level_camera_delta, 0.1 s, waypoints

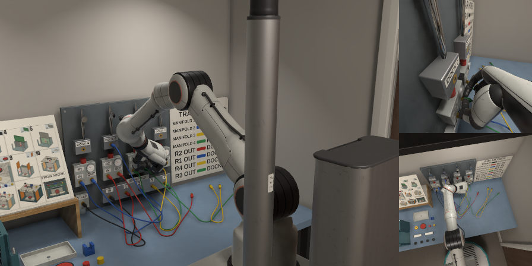R -231 556 1575, -35 85 40, 85 11 52, 0, tips 23 54 155, 28 80 158, 10 64 89, -14 61 79, -31 59 72. Base. Camera 689, 0 25 97, 100 1 0

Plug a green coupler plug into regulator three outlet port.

R496498503500498500500t508519490i503480487m500500500r500500500l501500500 B500501500
